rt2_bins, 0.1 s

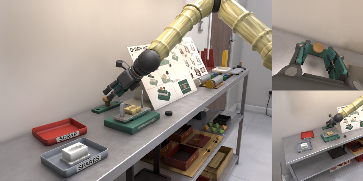R 784 -222 81, 72 -26 -64, -33 -94 2, 55. Camera 420 768 373, 25 -93 -26, -97 -26 -1

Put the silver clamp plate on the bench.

0 123 134 132 124 137 142 130
